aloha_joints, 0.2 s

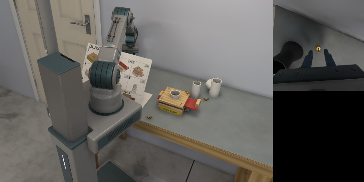R joints -31 66 2 64 -2 50 -8, 612 351 49, 0 1 -100, 67 -75 -1, 34. Torso joints 597. Base. Camera -551 -699 944, 61 52 -59, 66 -75 2
[-0.544, 1.149, 0.040, 1.121, -0.040, 0.870, -0.142, 0.31, 0.597, 0.000, 0.000, 0.000]

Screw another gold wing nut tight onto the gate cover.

[-0.539, 1.191, 0.045, 1.118, -0.043, 0.825, -0.153, 0.31, 0.597, 0.000, 0.000, 0.000]
